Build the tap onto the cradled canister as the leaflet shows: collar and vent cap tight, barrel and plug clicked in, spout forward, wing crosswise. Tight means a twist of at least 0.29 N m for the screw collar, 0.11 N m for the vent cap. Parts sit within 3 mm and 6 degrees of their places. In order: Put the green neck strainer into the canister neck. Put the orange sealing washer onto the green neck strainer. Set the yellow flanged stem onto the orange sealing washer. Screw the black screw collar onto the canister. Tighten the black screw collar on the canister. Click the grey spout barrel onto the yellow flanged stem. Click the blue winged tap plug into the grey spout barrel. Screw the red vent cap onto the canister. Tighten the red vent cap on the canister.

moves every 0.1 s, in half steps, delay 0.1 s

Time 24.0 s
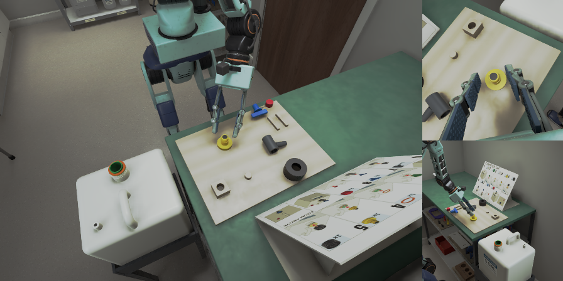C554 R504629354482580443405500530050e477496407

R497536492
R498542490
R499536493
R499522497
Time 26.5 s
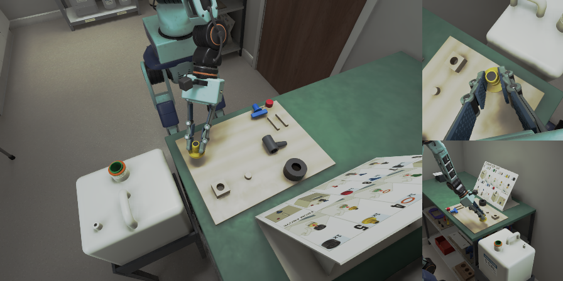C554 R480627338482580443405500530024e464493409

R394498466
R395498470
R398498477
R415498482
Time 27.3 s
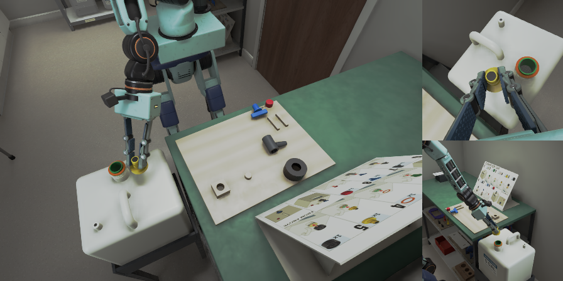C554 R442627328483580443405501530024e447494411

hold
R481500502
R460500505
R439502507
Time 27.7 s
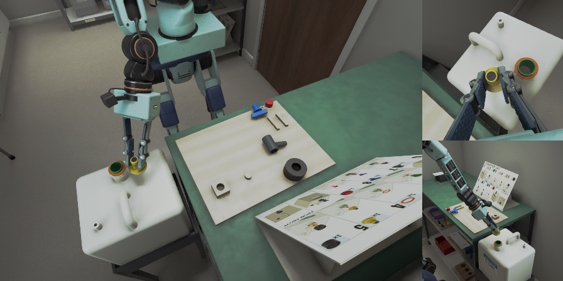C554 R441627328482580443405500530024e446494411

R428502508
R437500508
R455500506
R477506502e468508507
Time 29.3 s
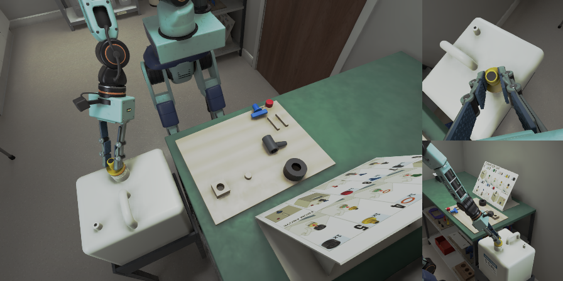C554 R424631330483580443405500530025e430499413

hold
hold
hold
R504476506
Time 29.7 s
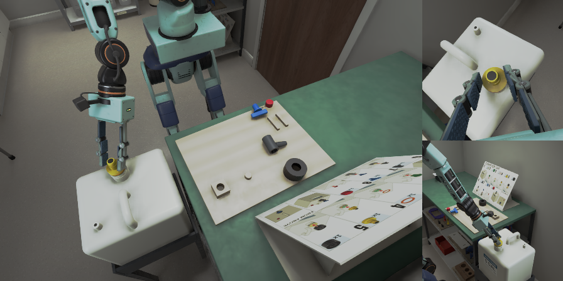C554 R424631330483580443404501529044e430499413

R512452512500500500536
R543450511505492503500
R573464505512484503500
R582482499513482501500
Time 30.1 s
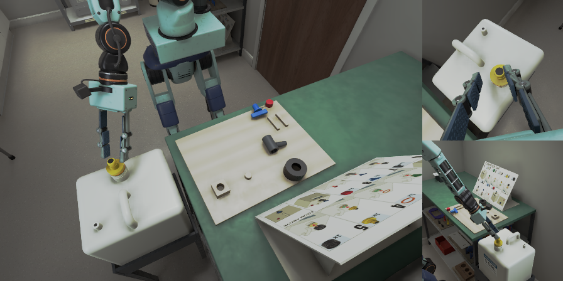C554 R430622332484581444403499526044e439492418

R576496498510484502500
R568504497510484502500e570496487
R552504498508488502500e562498490
R537502497506492501500e557500491
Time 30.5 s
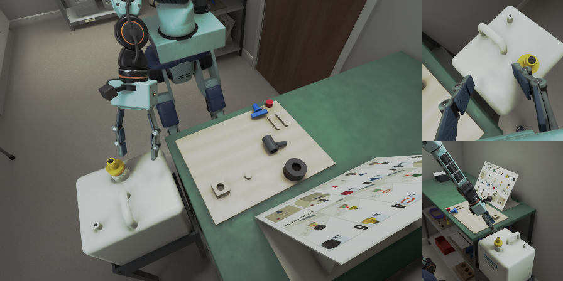C554 R446621331490585449401496513079e456489417

R527504499506494501500e564504490
R526502497504494502500e576506494
R528498498502494501500e570508497
R527498499504494502500e553506500
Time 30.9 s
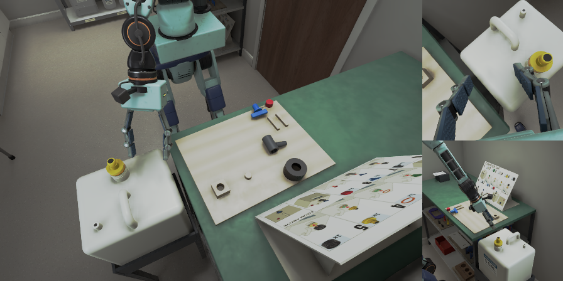C554 R453621331492587451400495508080e471490415

R524502500505494503500e540506499
R530502497504494502500
R557504496508488502500
R586504496514482504500
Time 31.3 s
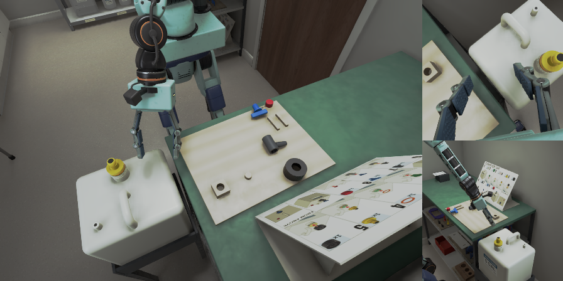C554 R459621330494589454400494503080e480491415

R604504496515478505500
R606504495515476505500
R604504496516476503500
R604506496514478502500
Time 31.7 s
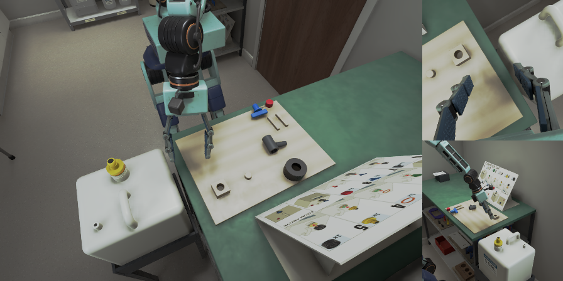C554 R481622329498593464401492485080e499497417

R605506494514478502500
R606504495516476503500
R606504495516476503500
R604504496514476502500
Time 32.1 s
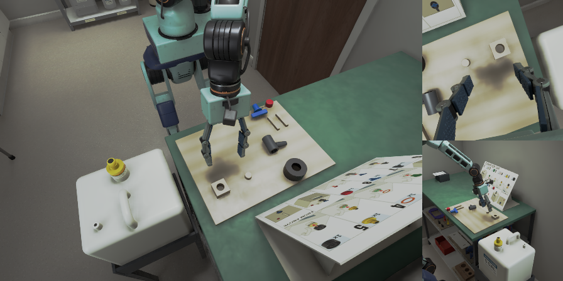C554 R505623328500597475406492467080e512504417

R604504496514476502500
R604504496514476502500
R606504495516476503500
R605506494515476501500
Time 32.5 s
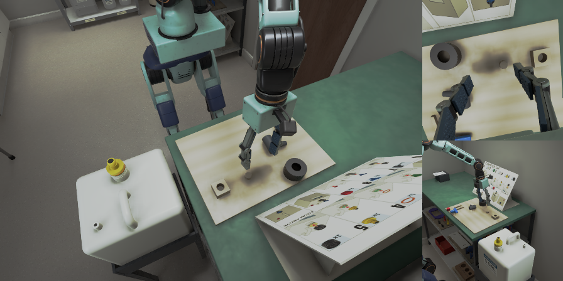C554 R527624326501599487413494450080e520513414

R603512493515476501500
R595520496514478502500
R568532497511486501500
R537542497505492498500
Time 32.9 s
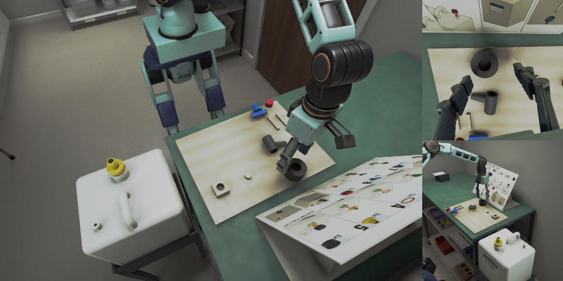C554 R549627325499600499423499436080e526527407

R512528499
hold
hold
hold
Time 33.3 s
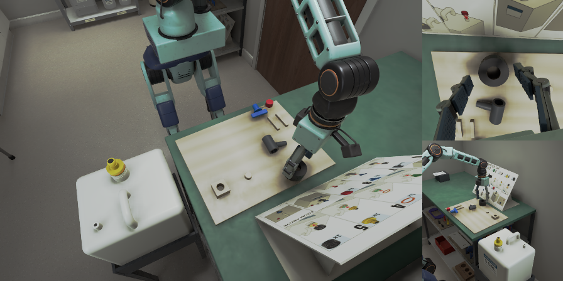C554 R552632325500600500425500434080e527533404

R499512497
R500524496
R499530497
R498526499
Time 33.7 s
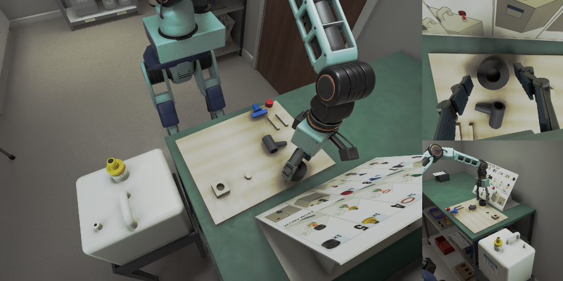C554 R552635324500600500425500434080e527534403

R500514500
hold
hold
R500500500
R500500500500500500460
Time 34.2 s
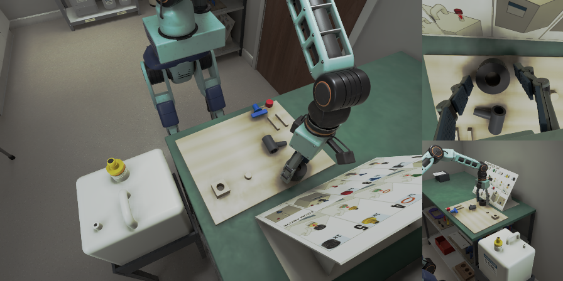C554 R552638324500600500425500434080e528535403

R500500500500500500460
R500500500500500500460
R500500500500500500460
R500500500500500500460
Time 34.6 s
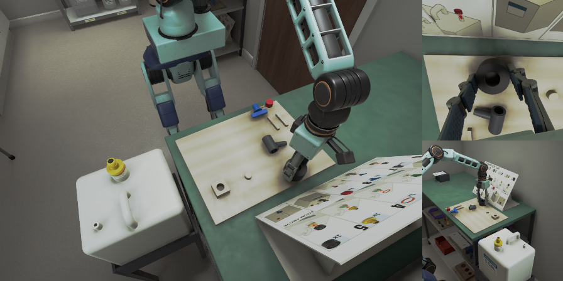C554 R552638324500600500425500434057e528535403

R500500500500500500490
R500500500500500500490
R500500500500500500490
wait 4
R498474499
R491446500500498500500
R464434501500488500500
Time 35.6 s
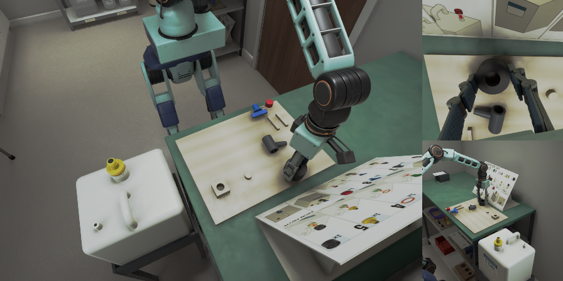C554 R552636324500600500425500434057e528534403

R433440497500478500500
R411452496502472501500
R401460495501468503500
R400466497501468503500
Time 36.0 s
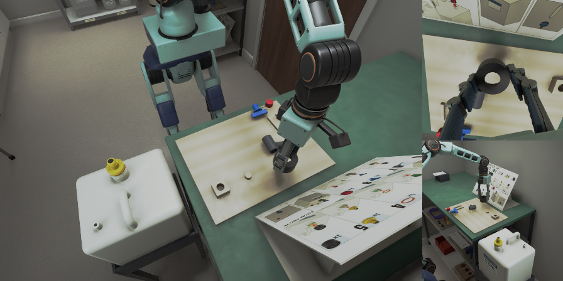C554 R539623324501600500435500424057e521523405

R400468497502468501500e468466503
R396470495502468501500e469472501
R398474496500468500500
R395478497500468500500
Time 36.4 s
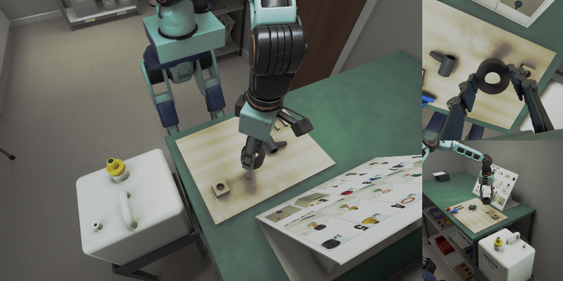C554 R516616324501600500456500410057e513514405

R395480497501466503500e466482493
R398484496501466503500e471488491
R396488495500466500500e460486486
R392490495500466500500e450484483
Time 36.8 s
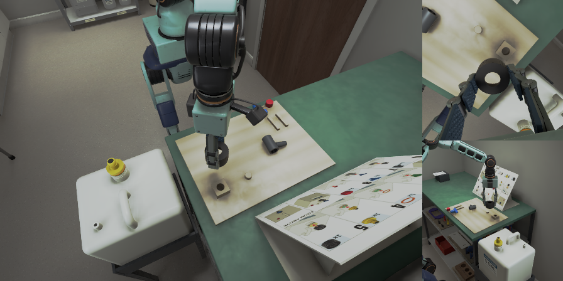C554 R494612323500600500480500402057e504509404

R393492496500468500500e459494483
R395494497499468502500e467500480
R395496497501466503500e459500479
R395498497501466503500e451498477
